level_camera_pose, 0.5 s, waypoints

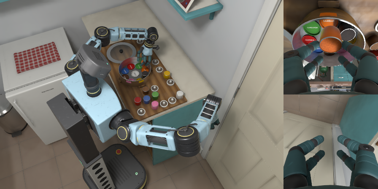R 318 1188 655, 8 99 7, -64 0 77, 26, tips 19 -21 131, 19 21 131, -19 21 131, -19 -21 131. L -39 1210 1140, -32 94 -15, 41 -1 -91, 42, tips 19 28 131, 19 -30 131, -19 -25 130, -19 25 130. Base. Camera 1337, -3 81 58, 100 4 0
R579797414508599507436500577026t500500500i500500500m500500500r500500500 L490802535468594485541499409042t500500500i500500500m500500500r500500500 B500500500

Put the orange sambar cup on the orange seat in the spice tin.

Rt500500499i500500499m500500499r500500499 L491805537469594486541500409026t500498500i500505499m500500501r500500501
